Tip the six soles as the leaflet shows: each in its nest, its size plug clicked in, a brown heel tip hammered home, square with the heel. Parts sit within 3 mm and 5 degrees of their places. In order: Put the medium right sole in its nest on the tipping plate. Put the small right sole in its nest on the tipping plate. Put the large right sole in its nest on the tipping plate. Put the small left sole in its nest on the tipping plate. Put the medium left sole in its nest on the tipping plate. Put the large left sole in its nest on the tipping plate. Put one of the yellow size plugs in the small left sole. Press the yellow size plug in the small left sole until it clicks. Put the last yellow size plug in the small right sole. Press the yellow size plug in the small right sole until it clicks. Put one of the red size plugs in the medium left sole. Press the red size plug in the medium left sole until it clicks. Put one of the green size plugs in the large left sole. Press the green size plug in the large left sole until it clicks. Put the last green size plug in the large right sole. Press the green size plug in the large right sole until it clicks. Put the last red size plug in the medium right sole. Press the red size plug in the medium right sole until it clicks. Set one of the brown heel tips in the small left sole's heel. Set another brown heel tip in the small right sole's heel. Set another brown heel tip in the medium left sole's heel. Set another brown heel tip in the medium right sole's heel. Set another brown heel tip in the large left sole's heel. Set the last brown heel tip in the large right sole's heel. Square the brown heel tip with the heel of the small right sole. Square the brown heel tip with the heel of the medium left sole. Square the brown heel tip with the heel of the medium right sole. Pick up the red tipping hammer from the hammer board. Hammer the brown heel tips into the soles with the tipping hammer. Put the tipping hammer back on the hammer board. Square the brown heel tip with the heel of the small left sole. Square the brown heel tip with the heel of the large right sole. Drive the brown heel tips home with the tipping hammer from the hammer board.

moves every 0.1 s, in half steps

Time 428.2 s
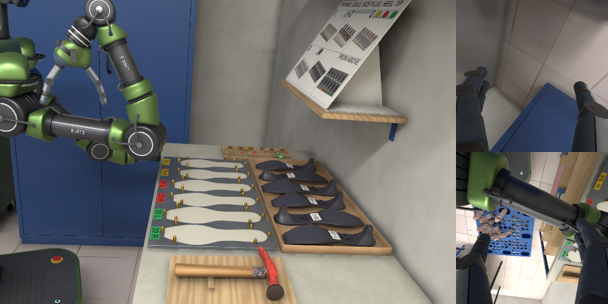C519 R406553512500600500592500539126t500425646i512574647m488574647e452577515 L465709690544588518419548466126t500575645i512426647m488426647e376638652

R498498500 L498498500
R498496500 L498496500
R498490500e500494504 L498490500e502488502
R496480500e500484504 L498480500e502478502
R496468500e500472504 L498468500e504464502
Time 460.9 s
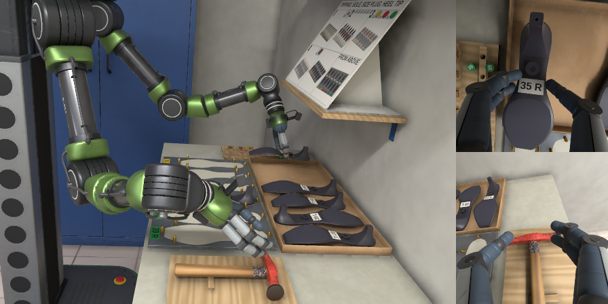C519 R527592424582557508508503400057t500463646i512536647m488536647e432589466 L562602585531595507510504401040t500529645i512477646m488468647e460573604

L427452476t500487497m500514497
L403472462t500486497i500509498m500515497
L387488447t500485496i500510497
L377494439
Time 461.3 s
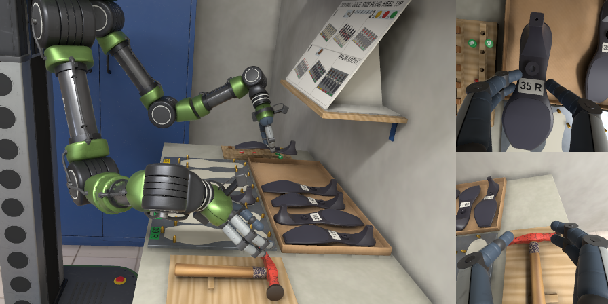C519 R527592424582557508508503400057t500463646i512536647m488536647e432589465 L549596580531595507510504401039t500529645i512476647m488468647e452580602

L375498437
L374500435
L374500435
L374500435
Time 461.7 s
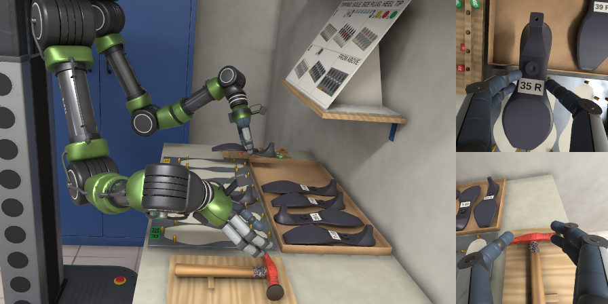C519 R527592424582557508508503400057t500463646i512536647m488536647e432589466 L527596568531595507510504401039t500529645i512476647m488468647e438588599

L374500435
L383510439
L399528448
L425546462
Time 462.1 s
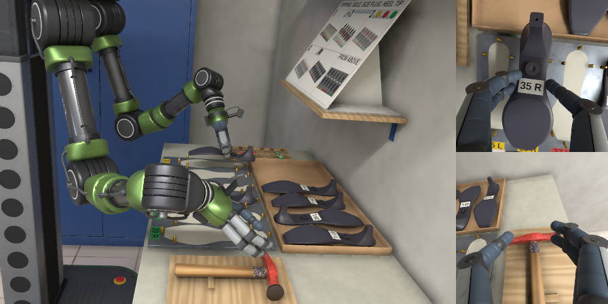C519 R527592424582557508508503400057t500463646i512536647m488536647e432589466 L509598558531595507510504401039t500529645i512476647m488468647e425593597

L454558479
L478552491
hold
hold
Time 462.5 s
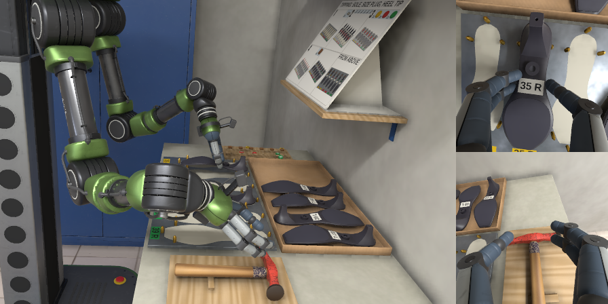C519 R527592424582557508508503400057t500463646i512536647m488536647e432589466 L505606557531595507510504401039t500529645i512476647m488468647e417596599

hold
hold
hold
L498504500504500494500
L496512498508498488500
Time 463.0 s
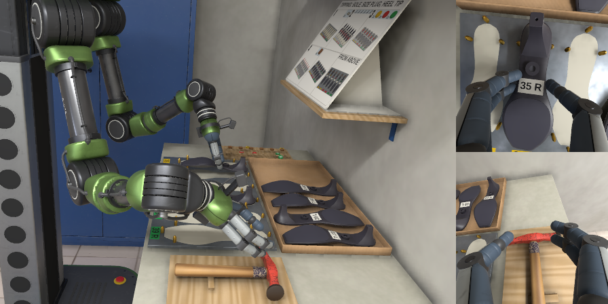C519 R527592424582557508508503400057t500463646i512536647m488536647e432589466 L505607556532595508510505401039t500529645i512476647m488468647e417596599

L496518498510498486500
L496524498510498488500
L498528500
L498528500
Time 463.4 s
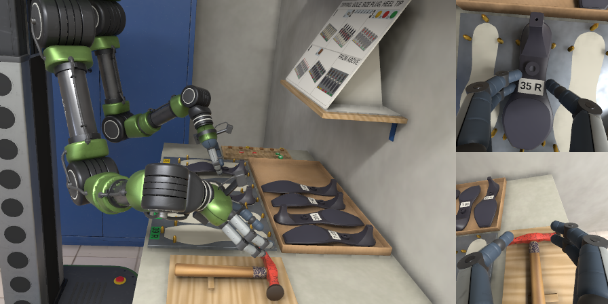C519 R527592424582557508508503400057t500463646i512536647m488536647e432589466 L505611556537592513512510401039t500529645i512476647m488468647e413597600

L498520502
hold
L498504502
hold
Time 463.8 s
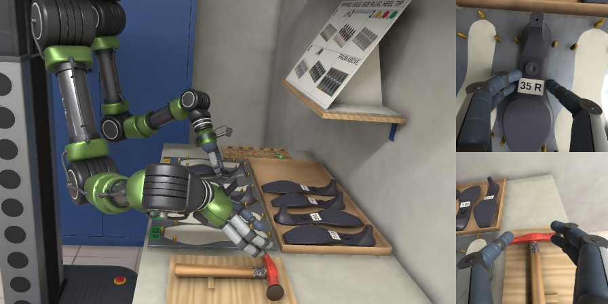C519 R527592424582557508508503400057t500463646i512536647m488536647e432589466 L505613556537592513512510401039t500529645i512476647m488468647e412597600

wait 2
Lt500493499i500505499m500508499
Lt500501500i500500501m500501500
Lt500502500i500498500m500499500
Lt500503500i500497500m500498500
Lt500503500i500495500m500497500
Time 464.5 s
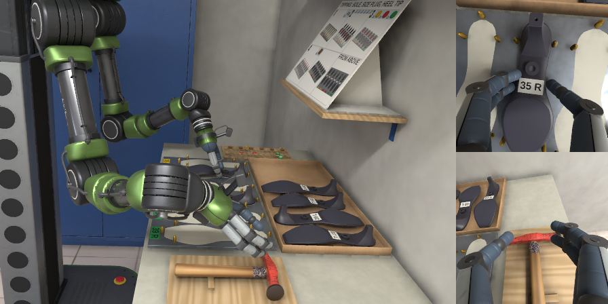C519 R527592424582557508508503400057t500463646i512536647m488536647e432589466 L505613556537592513512510401043t500531645i512475647m488466647e412597600

Lt500508500i500488500m500492500
Lt500511500i500487499
Lt500512500m500497499
Lt500509500
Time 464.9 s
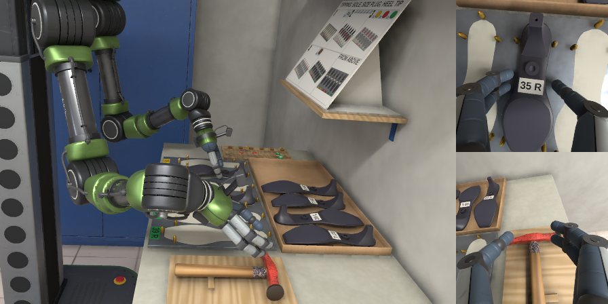C519 R527592424582557508508503400057t500463646i512536647m488536647e432589466 L505613556537592513512510401062t500540645i512463646m488459647e412597600

Lt500506500i500498500
L498486502
L498460502
L510434496500500498500t500498501
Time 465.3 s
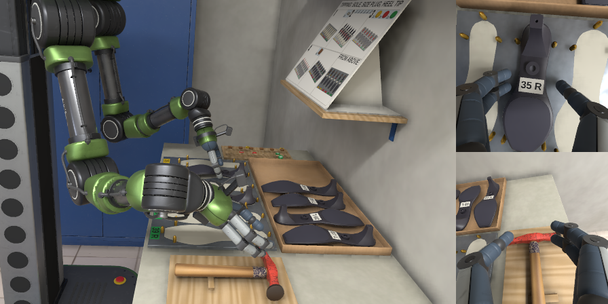C519 R527592424582557508508503400057t500463646i512536647m488536647e432589466 L505611556537592513512510401068t500546645i512461646m488460646e412597600

L528420485500500496500t500495500
L559428471498500490500t500495500
L589452456498500486500
L609476445496502482500
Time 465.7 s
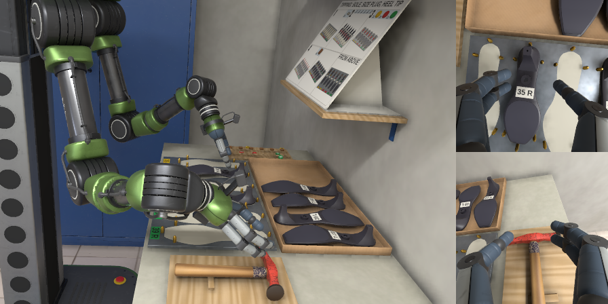C519 R527592424582557508508503400057t500463646i512536647m488536647e432589466 L510601553540591513512509401064t500542645i512461646m488460646e422594595

L621490439496502480500
L625498439496502480500
L627500443496502482500
L625506453496502486500
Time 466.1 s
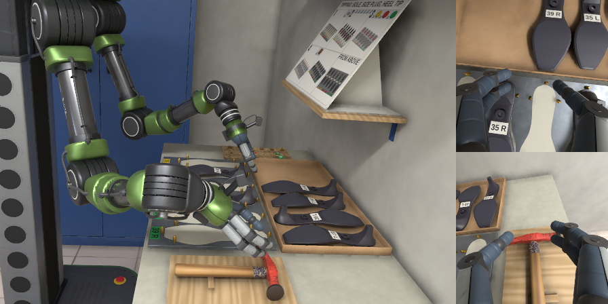C519 R527592424582557508508503400057t500463646i512536647m488536647e432589466 L530599544548587512512506401063t500541645i512461646m488460646e434588589

L625512467
L622518483
L618524495498500500500
L612528505498500504500
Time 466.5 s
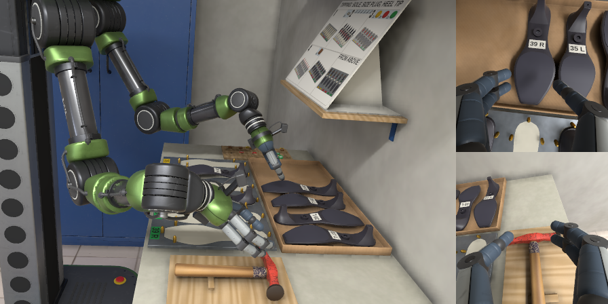C519 R527592424582557508508503400057t500463646i512536647m488536647e432589466 L551601538552585511512505401063t500541645i512461646m488460646e447580584

L606532509498502508500
L592536510498502512500
L574538510498500514500
L548532509498500512500
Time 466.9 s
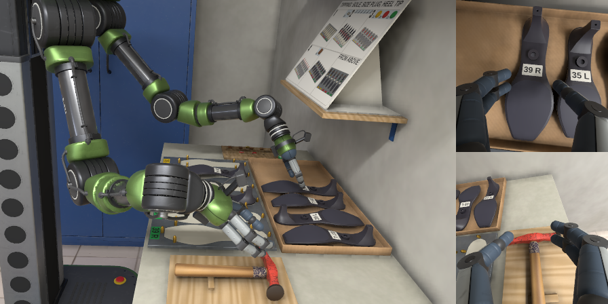C519 R527592424582557508508503400057t500463646i512536647m488536647e432589466 L569608539547588510511505401063t500541645i512461646m488460646e461567582

L524520507498500508500
L508508504
hold
hold
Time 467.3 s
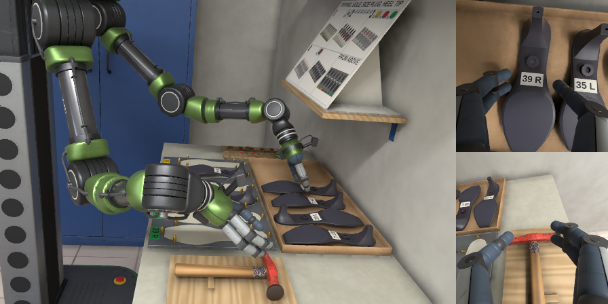C519 R527592424582557508508503400057t500463646i512536647m488536647e432589466 L572610539543590509511505401063t500541645i512461646m488460646e465563582

hold
L504506502498500504500
L508514504498500508500
L510520504498500510500
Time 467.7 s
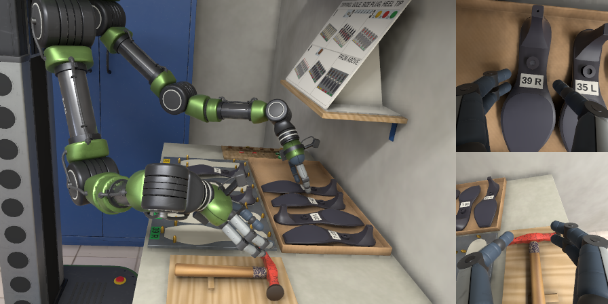C519 R527592424582557508508503400057t500463646i512536647m488536647e432589466 L573612539541591509511504401063t500541645i512461646m488460646e466561582

L510520506500500512500
L506512504
hold
hold
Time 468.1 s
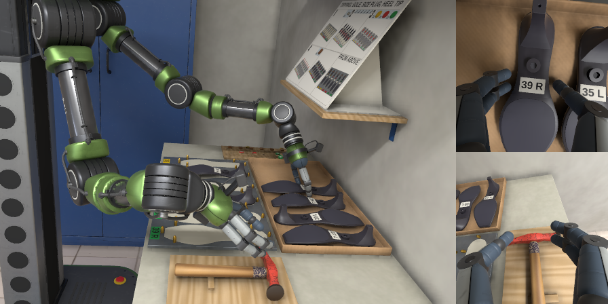C519 R527592424582557508508503400057t500463646i512536647m488536647e432589466 L574614540537592509511505401063t500541645i512461646m488460646e470556582

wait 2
Lt500496500i500504500m500504500
Lt500495500i500505500m500505500
Lt500495500i500505500m500505500
Lt500495500i500505500m500505500
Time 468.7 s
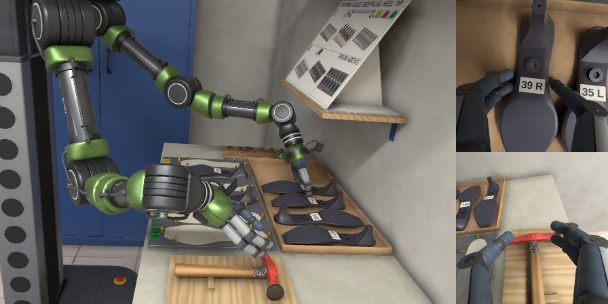C519 R527592424582557508508503400057t500463646i512536647m488536647e432589466 L574614540537593509511505401056t500537645i512464646m488464646e470555582

Lt500495500i500505500m500505500
Lt500501500i500505500m500500501
Lt500501500i500505500
Li500505500
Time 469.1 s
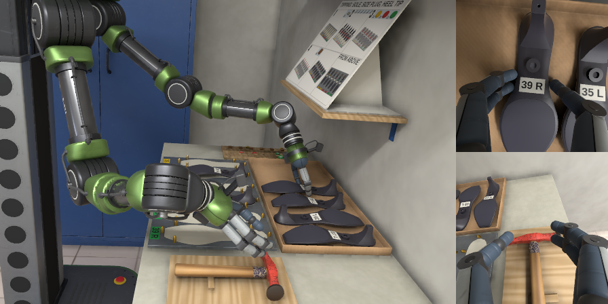C519 R527592424582557508508503400057t500463646i512536647m488536647e432589466 L574614540537593509511505401052t500536645i512470646m488464647e470555582

Li500505500m500500499
Li500505500
Li500505500
Li500505500
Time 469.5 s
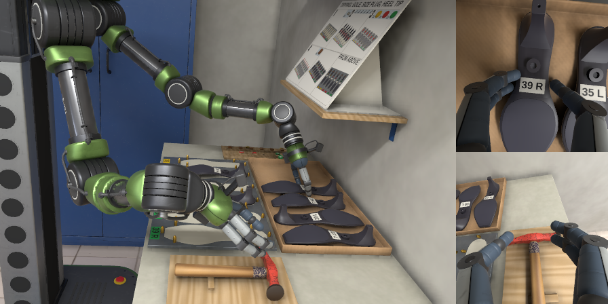C519 R527592424582557508508503400057t500463646i512536647m488536647e432589466 L574614540537593509511505401050t500536645i512475647m488464646e470555582

Li500501500
Lt500494499i500504499m500504500
Lt500488498i500508498m500509499
Lt500484496i500512496m500512498
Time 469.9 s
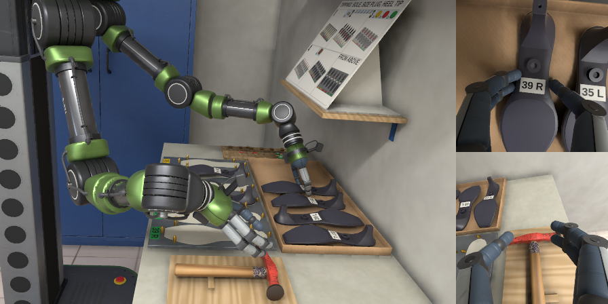C519 R527592424582557508508503400057t500463646i512536647m488536647e432589466 L574614540537592509511505401046t500534645i512476647m488466646e470555582

L498496502t500485497
L498480502t500485497i500514496m500512498
L496460502
L492444502
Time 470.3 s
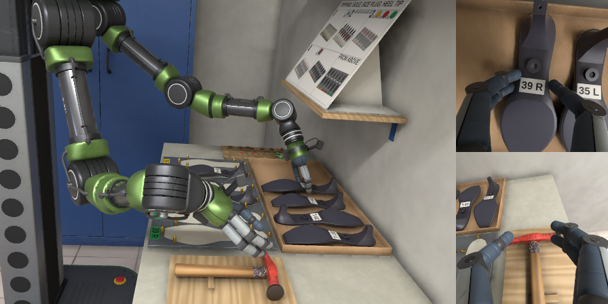C519 R527592424582557508508503400057t500463646i512536647m488536647e432589466 L574611540537593509511505401046t500534645i512476647m488466646e470556582

L484438502
L468442499
L452446497
L438444495
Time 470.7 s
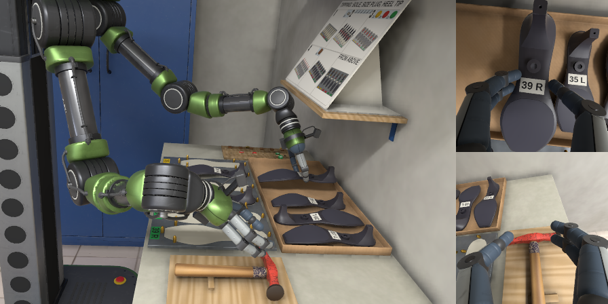C519 R527592424582557508508503400057t500463646i512536647m488536647e432589466 L569602539537592508511505401046t500534645i512476647m488466646e467560582

L428446486
L423458458
L418474424
L414488398
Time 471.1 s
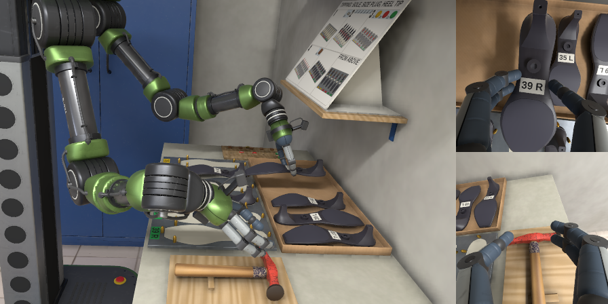C519 R527592424582557508508503400057t500463646i512536647m488536647e432589466 L559596534537592508511505401046t500534645i512476647m488466646e460567580

L413494384
L411496380
L411496380
L411496382
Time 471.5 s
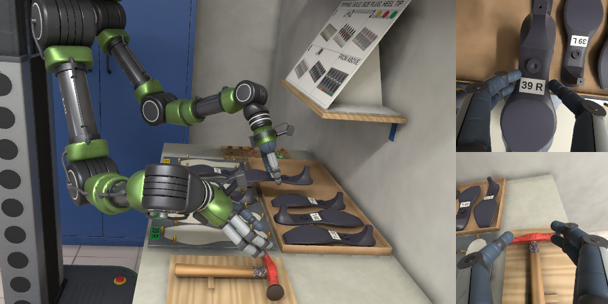C519 R527592424582557508508503400057t500463646i512536647m488536647e432589466 L544596512537592509511505401046t500534645i512476647m488466646e453569572

L413496380
L413498380
L413498380
L411498380
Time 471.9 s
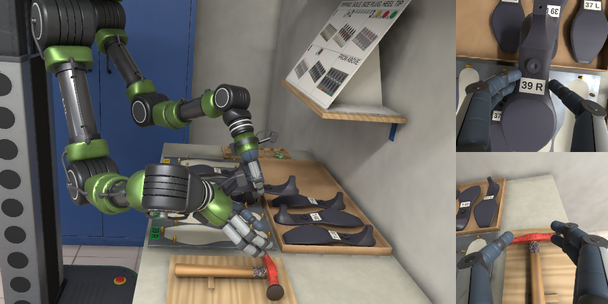C519 R527592424582557508508503400057t500463646i512536647m488536647e432589466 L530596493537592509511505401046t500534645i512476647m488466646e447569563

L411496380
L411496382
L413500384
L420514396
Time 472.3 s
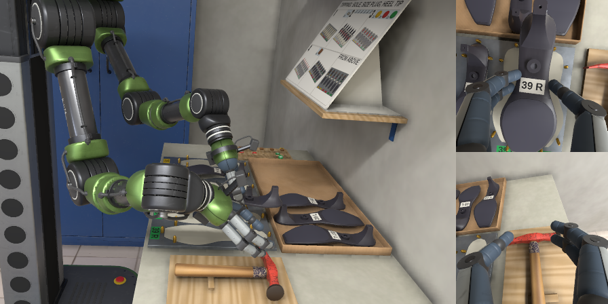C519 R527592424582557508508503400057t500463646i512536647m488536647e432589466 L516596474537592509511505401046t500534645i512476647m488466646e442565553

L432534412
L455550441
L475556469
L490542490
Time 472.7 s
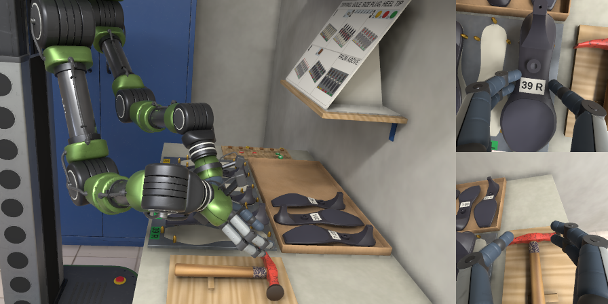C519 R527592424582557508508503400057t500463646i512536647m488536647e432589466 L510604464537592509511505401046t500534645i512476647m488466646e438562547

L494524498
hold
hold
hold
hold
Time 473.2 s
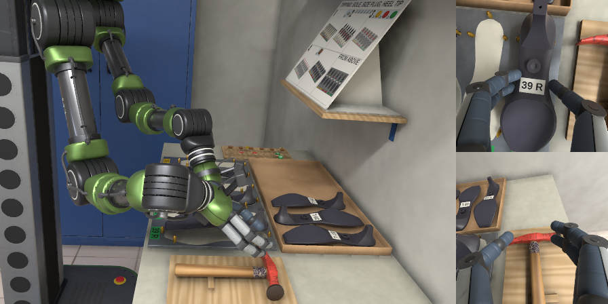C519 R527592424582557508508503400057t500463646i512536647m488536647e432589466 L509606463537593509511505401046t500534645i512476647m488466646e437563547

L500506502502498502500
L502514502
L504520502504498502500
L502524502502498502500
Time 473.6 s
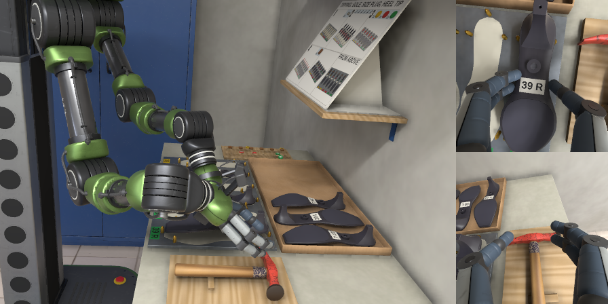C519 R527592424582557508508503400057t500463646i512536647m488536647e432589466 L510608463536593510512506401046t500534645i512476647m488466646e438561546

L500524502
L498524502
hold
L498508502
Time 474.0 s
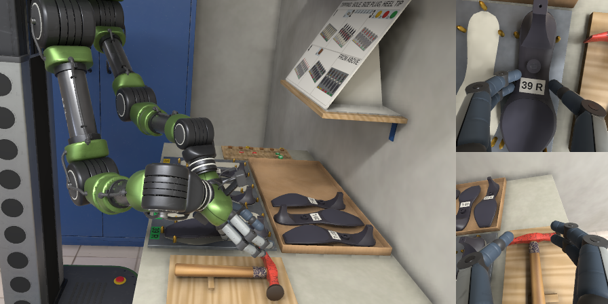C519 R527592424582557508508503400057t500463646i512536647m488536647e432589466 L510612463535593511512507401046t500534645i512476647m488466646e438561546

hold
hold
hold
Lt500489498i500511496m500510498
Lt500496500i500504499m500503500
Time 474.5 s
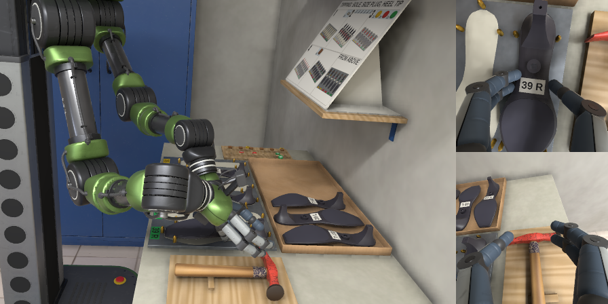C519 R527592424582557508508503400057t500463646i512536647m488536647e432589466 L510612463535593511512507401046t500534645i512476647m488466646e438561546

Lt500501500i500499500m500499500
Lt500502500i500498500m500498500
Lt500503500i500496500m500497500
Lt500504500i500495500m500496500
Lt500503500i500495500m500497500
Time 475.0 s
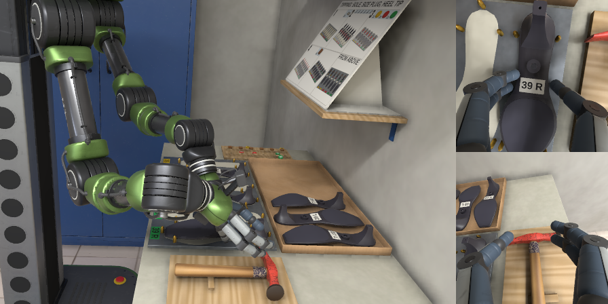C519 R527592424582557508508503400057t500463646i512536647m488536647e432589466 L510612463535593511512507401053t500537645i512472647m488462647e438561546

Lt500501500i500490500m500501500
Li500492500
hold
Lm500501500
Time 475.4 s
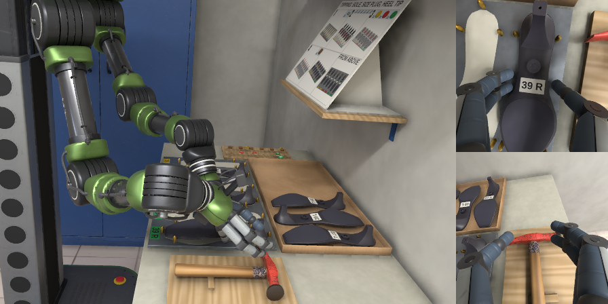C519 R527592424582557508508503400057t500463646i512536647m488536647e432589466 L510612463535593511512507401058t500539645i512463647m488463647e438561546

hold
L498494504t500500501
L498470504
R498498506 L496444508
R503500528498500502500 L495422528
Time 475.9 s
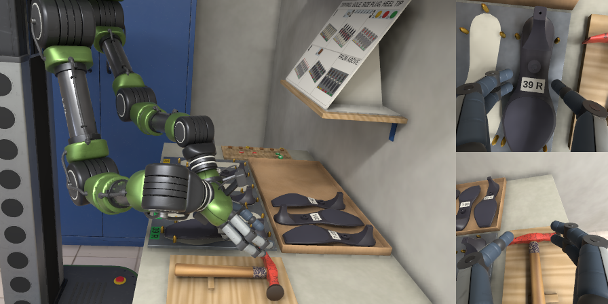C519 R527592424582557508508503400057t500463646i512536647m488536647e432589466 L510609464535593511512507401058t500539646i512463647m488463647e438561546

R509502556496500504500 L491420556498498498500
R518504592494500508500 L488438594498498496500
R523504621494500510500 L485462626498496494500
R525506637494500512500 L485482646498496492500
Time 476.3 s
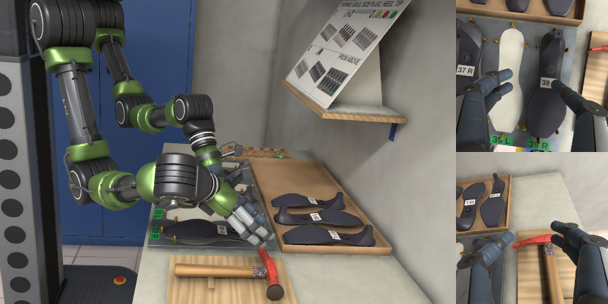C519 R530593436579561506508500400057t500463646i512536647m488536647e431591472 L509598475537592510513505401058t500539646i512463647m488463647e436570554

R527506643496502514500 L482490652498496492500
R527508643498502516500 L482492654498496492500
R527508643498500516500 L480494654498496494500
R527506643498500516500 L480494654498496494500
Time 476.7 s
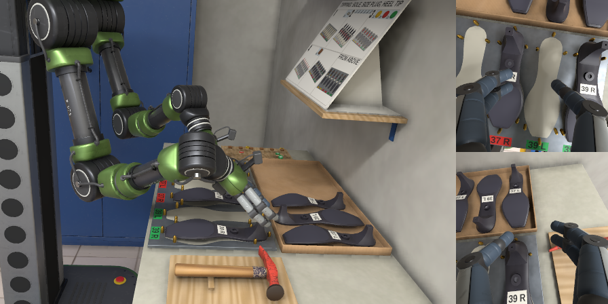C519 R534595458574567504506499400057t500463646i512536647m488536647e429594482 L506597499541591508515502401058t500539646i512463647m488463647e429584570

R527506643498500518500 L482494656498496494500
R527506643498500518500 L482494656498496492500
R527508643498500518500 L482496656498496494500
R527508645498500516500 L482494654498496494500
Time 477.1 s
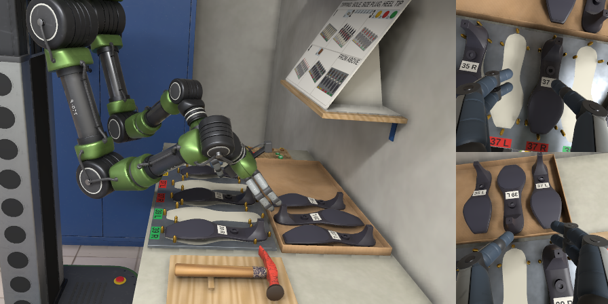C519 R539596481567575502506497400057t500463646i512536647m488536647e431595489 L504596524544589507517500401058t500539646i512463647m488463647e421592585

R529508643498500516500 L482494654498496494500
R533508641498500516500 L482494654498496492500
R541510633498500516500 L480494654498496492500
R557516615498500514500 L480494652498496492500
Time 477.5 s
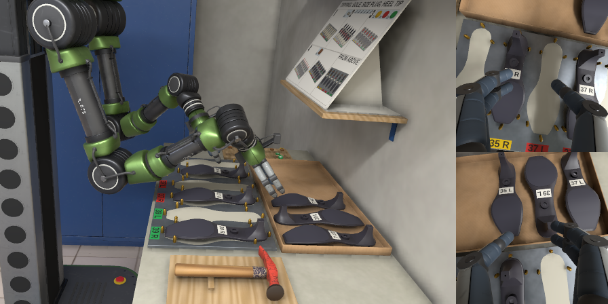C519 R544598503559581501506496400057t500463646i512536647m488536647e436593494 L501595548547588506518497402058t500539646i512463647m488463647e411597598

R576520592498500514500 L482494652498496494500
R593526562498500512500 L482494652498496494500
R603528538498500512500 L482494652498496494500
R604532520500500510500 L480494650498494492500
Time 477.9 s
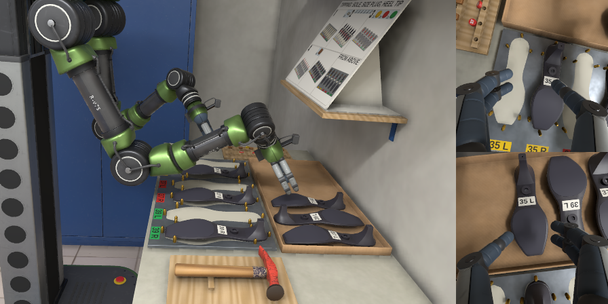C519 R558603515553585499506495400057t500463646i512536647m488536647e450588498 L499594572550586506520495402058t500539646i512463647m488463647e401598606

R598532512500498512500 L480494650498494492500
R580536506500498512500 L480494650498496492500
R560534503500500514500 L480494652498496492500
R534526501 L482494650498496494500
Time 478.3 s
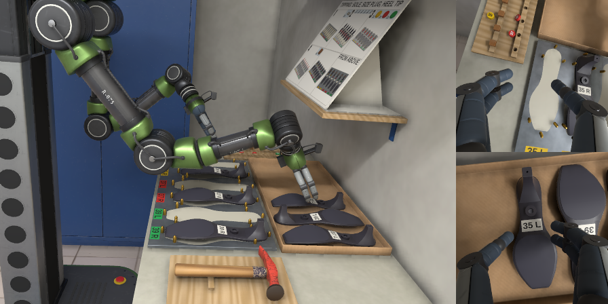C519 R571608517547588499507495400057t500463646i512536647m488536647e463579499 L496594593554584505521492403058t500539646i512463647m488463647e392599608

L483494646498496494500
L485494628498496494500
L488496604
L492496566
